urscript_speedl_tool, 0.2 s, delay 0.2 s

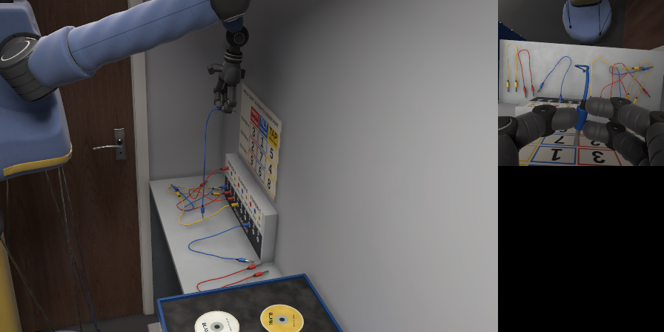R -53 635 1681, -13 99 -4, -32 0 95, 6, tips 0 -15 159, 15 14 160, -15 13 161. Base. Camera 1144, 3 45 89, 100 -6 0

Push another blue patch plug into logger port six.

speedl(in_tool([0.000, 0.000, 0.000, 0.00, 0.00, 0.00]), a=5)
rq_move(255)
set_thumb([0.000, 0.000, 0.000])
set_index([0.000, 0.000, 0.000])
set_middle([0.000, 0.000, 0.000])
set_base([0.000, 0.000, 0.00])
